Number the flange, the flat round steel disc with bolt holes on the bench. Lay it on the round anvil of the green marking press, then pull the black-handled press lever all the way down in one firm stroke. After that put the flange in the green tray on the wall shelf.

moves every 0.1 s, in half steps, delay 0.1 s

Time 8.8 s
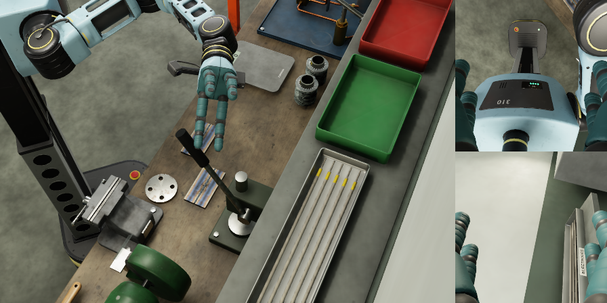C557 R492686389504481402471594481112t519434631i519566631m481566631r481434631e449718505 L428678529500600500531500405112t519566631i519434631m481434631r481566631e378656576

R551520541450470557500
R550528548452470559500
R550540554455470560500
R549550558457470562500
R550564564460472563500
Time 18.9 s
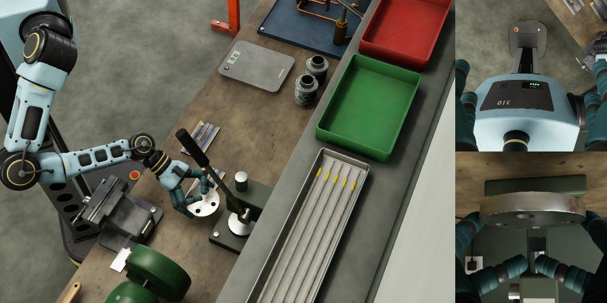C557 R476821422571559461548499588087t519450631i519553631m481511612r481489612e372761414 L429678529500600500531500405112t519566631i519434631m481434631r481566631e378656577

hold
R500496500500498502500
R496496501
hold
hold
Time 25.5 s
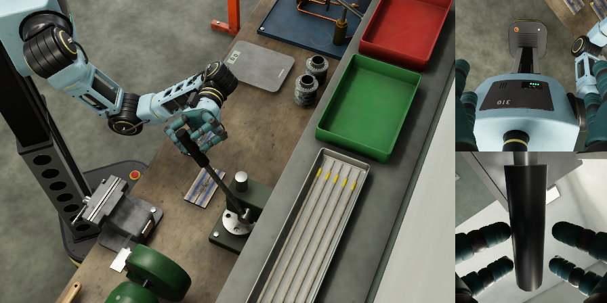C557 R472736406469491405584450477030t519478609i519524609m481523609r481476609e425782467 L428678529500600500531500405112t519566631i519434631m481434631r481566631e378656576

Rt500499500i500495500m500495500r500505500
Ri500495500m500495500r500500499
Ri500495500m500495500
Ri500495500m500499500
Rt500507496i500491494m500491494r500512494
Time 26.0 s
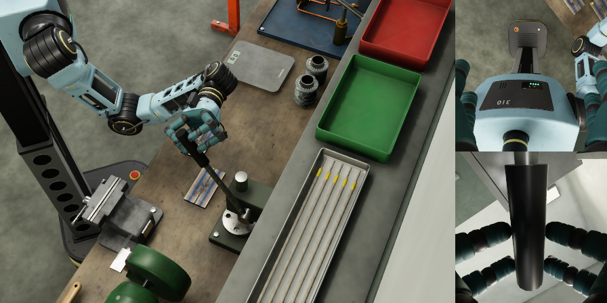C557 R472736406469491405584450478024t519477609i519517610m481517610r481478609e425782467 L428678529500600500531500405112t519566631i519434631m481434631r481566631e378656576

R496498501t500514490i500483485m500483485r500521485
Rt500518486i500478477m500477478r500526477
Rt500516488i500479479m500478480r500524479
Rt500515489m500479481
hold
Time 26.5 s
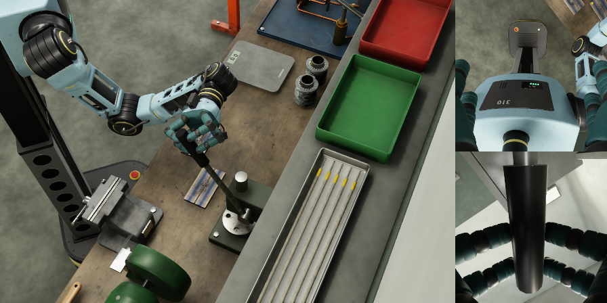C557 R472736406469491405584450477019t519480607i519515608m481515608r481481608e425782467 L428678529500600500531500405112t519566631i519434631m481434631r481566631e378656576

hold
R482508512496500493500
R466522520492500483500
R444540532487500472500
R431556539483500465500 L495500503
R425570540480500460500
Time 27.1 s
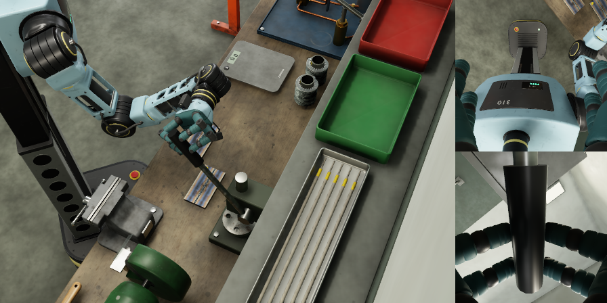C557 R465741410468489406577438481019t519480607i519515608m481515608r481481608e416786468 L428678529500600500531500405112t519566631i519434631m481434631r481566631e378656577

R425578540477502456500e407524531
R431586537477502456500e409516534
R437592536479502456500
R442598532479502456500
R447602529477502456500e434502526
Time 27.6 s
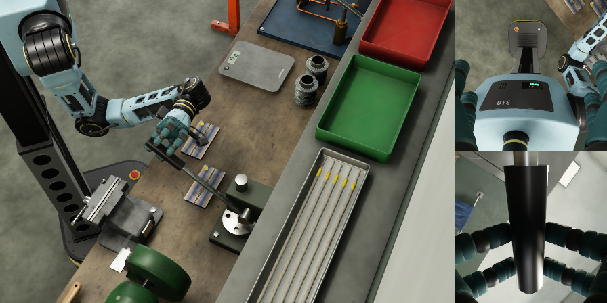C557 R451759417464485408553415493019t519480607i519515608m481515608r481481608e397790472 L428678529500600500531500405112t519566631i519434631m481434631r481566631e378656576

R455608525477502456500e449498527
R462610521479500456500e461498519
R471610517479500456500
R479608513480500458500
R486602510481502461500e505500503
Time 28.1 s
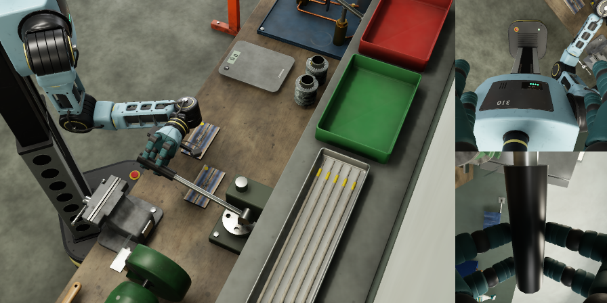C557 R443781421459482411523403509019t519480607i519515608m481516608r481481608e389790475 L428678529500600500531500405112t519566631i519434631m481434631r481566631e378656576

R491594506483502465500e513500511
R497582503487500470500e519498518
R499574502490500474500
R500564502493500479500m500477479
R502554501494500483500
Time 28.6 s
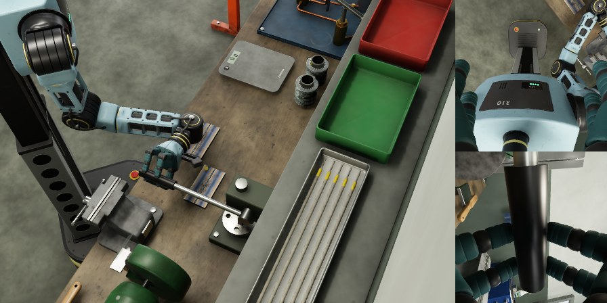C557 R442795421454482413502402519019t519482607i519517608m481518609r481483608e393789476 L428678530500600500531500405112t519566631i519434631m481434631r481566631e378656576

R502546501495500487500
R504538501496498491500
R502530501
R502524501
Ri500476478m500475477r500519481
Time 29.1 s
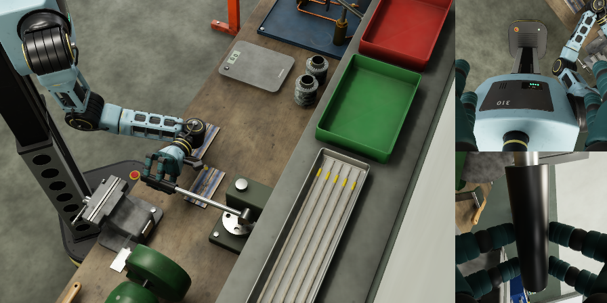C557 R442799421454482413496403522019t519483607i519518609m481520609r481485607e394789476 L427678530500600500531500405112t519566631i519434631m481434631r481566631e378656576

R502522501500500500500
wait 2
R500494502505500511500
R499464502509500522500
R499434502516500533500e471500501
R502416501519500539500
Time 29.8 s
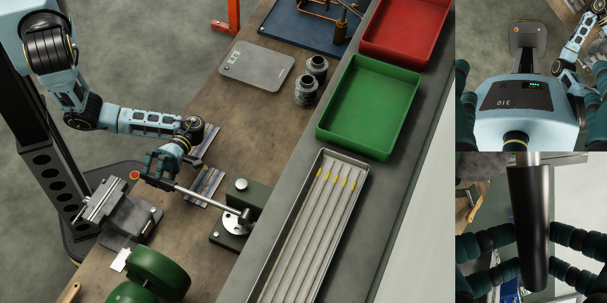C557 R442793421455483412505402517019t519483607i519518609m481520609r481485608e392789477 L428678530500600500531500405112t519566631i519434631m481434631r481566631e378656576

R508406498520498542500
R515400494521498544500
R522396491519500547500
R528394487519500547500
R537394483521500546500i500477479m500477480r500521480e538500495
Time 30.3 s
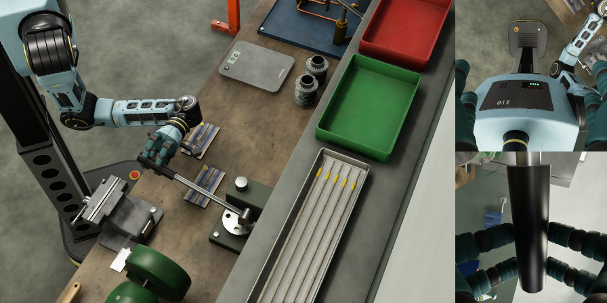C557 R445772420460484410535406501019t519482607i519517608m481518608r481483608e391789477 L428678530500600500531500405112t519566631i519434631m481434631r481566631e378656576

R543396482521500546500e552500492
R550400478521500546500e566496492
R556406474521498546500
R561410471521498546500
R567416470521498546500
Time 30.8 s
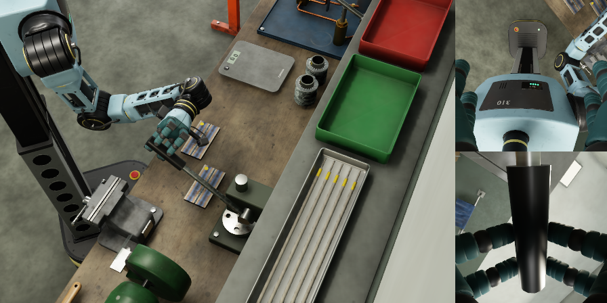C557 R456751414465487407563423487019t519482607i519517608m481518608r481483608e405788477 L428678529500600500531500405112t519566631i519434631m481434631r481566631e378656576

R568424467521500544500
R567434470520500540500
R559446473516498533500
R548460478513498528500
R532474486509498520500
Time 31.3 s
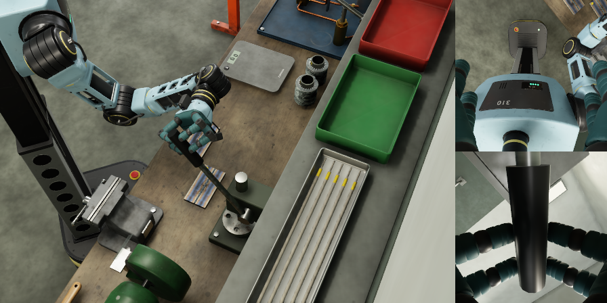C557 R469738407468490406581445478019t519482607i519517608m481518608r481483608e423782476 L428678529500600500531500405112t519566631i519434631m481434631r481566631e378656576

R519484493t500510492i500482485m500481486r500517485
Rt500504498i500493496m500493496r500507496
Rt500499500i500501500m500501500r500499500
R500496502500500502500t500497500i500503500m500504500r500498500
R500496502t500496500i500505500m500505500r500496500
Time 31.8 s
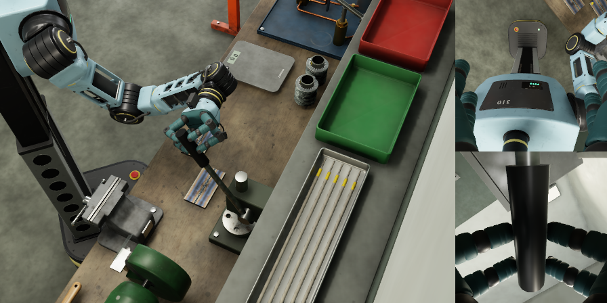C557 R472736406469491405584450478023t519480608i519519609m481520609r481480609e426781475 L428678529500600500531500405112t519566631i519434631m481434631r481566631e378656576

Rt500485510i500518509m500517509r500484509
Rt500473522i500529522m500527523r500466523
Rt500461521i500537521m500536521r500457520
Rt500467512i500530514m500530514r500469513
Rt500481503r500482502
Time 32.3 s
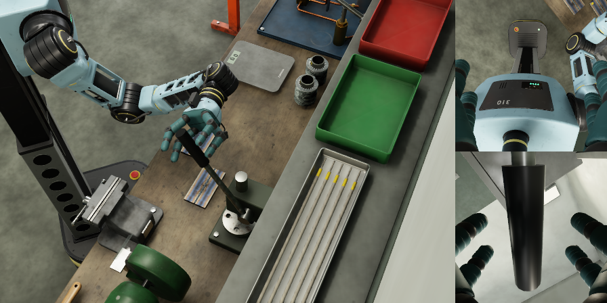C557 R472736406469491405584451477098t519440631i519555631m481554631r481440631e426781475 L428678529500600500531500405112t519566631i519434631m481434631r481566631e378656576

Rt500494500i500511500m500512500
hold
Rr500499500
hold
Ri500501500
hold
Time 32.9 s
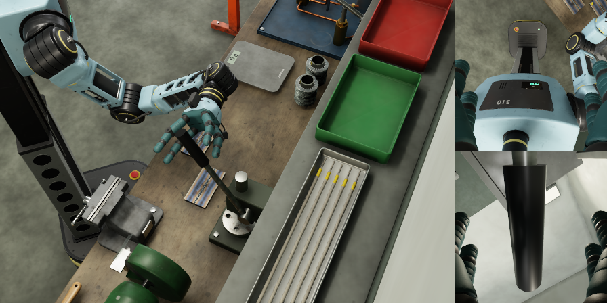C557 R472736406469491405584451477112t519434631i519566631m481566631r481434631e426781475 L428678529500600500531500405112t519566631i519434631m481434631r481566631e378656576

hold
hold
hold
R495498503
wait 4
R507502529
R518510557502498501500
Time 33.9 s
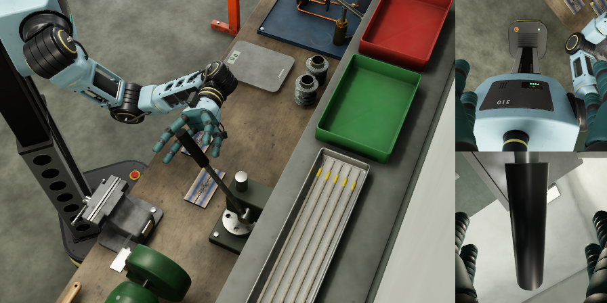C557 R472736406469491405584451477112t519434631i519566631m481566631r481434631e426781476 L428678529500600500531500405112t519566631i519434631m481434631r481566631e378656576

R525530578501490506500
R525554580498480511500
R518586557496468519500
R509610531496458526500
R502624510499450529500
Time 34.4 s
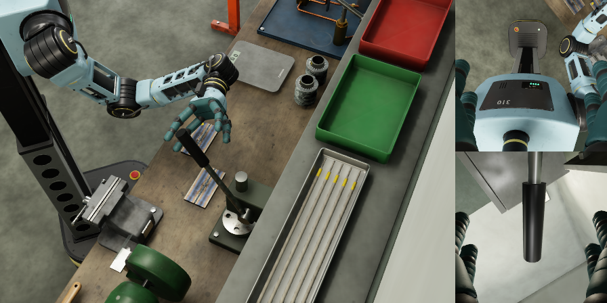C557 R478746420483488402590457489112t519434631i519566631m481566631r481434631e415785481 L428678530500600500531500405112t519566631i519434631m481434631r481566631e378656576

R500626502503448530500e374534470
R500624502507448531500e380524455
R501620504510448533500e388514455
R502616508514450534500e398502467
R500610508519452535500e406496475
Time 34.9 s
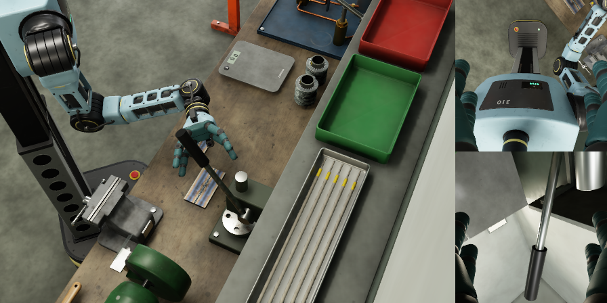C557 R480773421523491403595479524112t519434631i519566631m481566631r481434631e389790473 L428678529500600500531500405112t519566631i519434631m481434631r481566631e378656576

R498602509522454534500
R498598509525454535500
R500594508529456534500
R500588508531458536500
R500582510533462535500
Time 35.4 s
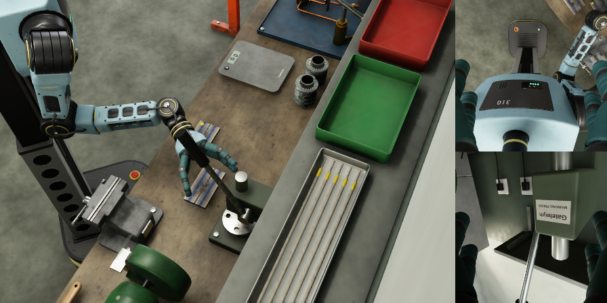C557 R481796423553517417585495553112t519434631i519566631m481566631r481434631e374788469 L428678529500600500531500405112t519566631i519434631m481434631r481566631e378656576

R500576510533464535500
R501566512533468533500
R500556510530470532500
R498544509527476526500
R498534507522482522500
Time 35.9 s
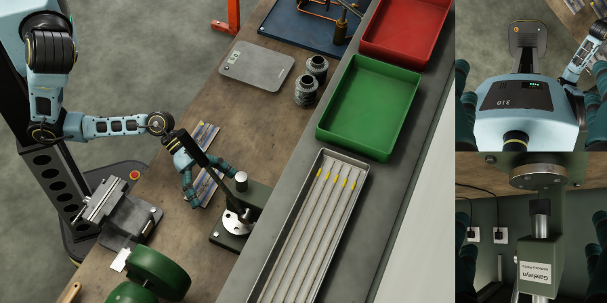C557 R482811425562548438570501571112t519434631i519566631m481566631r481434631e371786461 L428678529500600500531500405112t519566631i519434631m481434631r481566631e378656576

R497520505514488515500
R497510505
hold
hold
hold
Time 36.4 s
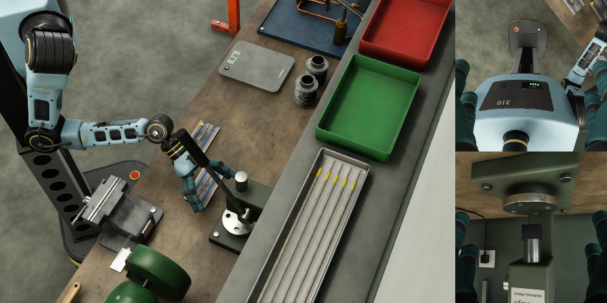C557 R482815426562558447565500576112t519434631i519566631m481566631r481434631e371786458 L428678529500600500531500405112t519566631i519434631m481434631r481566631e378656576

hold
R504506491496498493500t500503502i500496502m500495502r500505502
R512516483493494487500t500507502i500490503m500489503r500511503
R522526470487488480500t500503501i500496501m500495502r500504502
R529530464484486477500t500506502i500490503m500490503r500510503
R533532459482484476500t500497498i500504498m500505498r500495498
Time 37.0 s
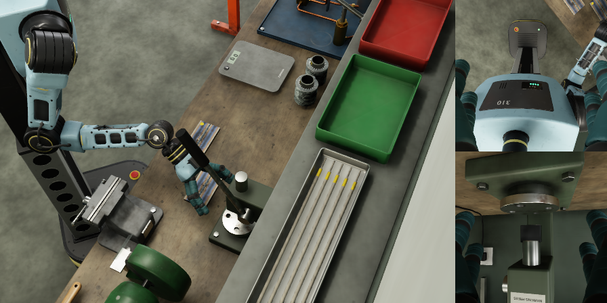C557 R485818423568551447562499579105t519439633i519560633m481559633r481440633e371786456 L428678529500600500531500405112t519566631i519434631m481434631r481566631e378656576

R538532460484484477500r500495498
R542526461487484480500t500496498
R545520463490488486500
R542512467493490489500
R535506475
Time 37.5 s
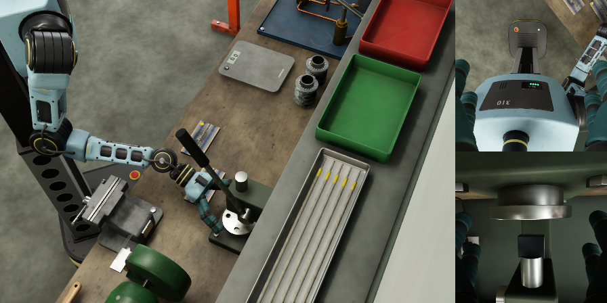C557 R494824414580535450553499585111t519436631i519563631m481564631r481436632e378788455 L428678529500600500531500405112t519566631i519434631m481434631r481566631e378656576

R521502487
hold
hold
Rt500506500i500494500m500494500r500505500
Rt500512500i500488500m500488500r500511500
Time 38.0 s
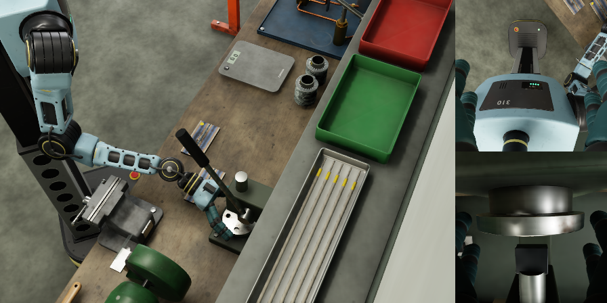C557 R498825412581533452552499586111t519436631i519564631m481564631r481436632e380788454 L428678529500600500531500405112t519566631i519434631m481434631r481566631e378656576

Rt500512500m500488500
R498498500t500512500i500489500m500489500r500510500
Rt500499500i500494500m500489499r500510499
Ri500501500m500489494r500510498
Rm500488488r500510493
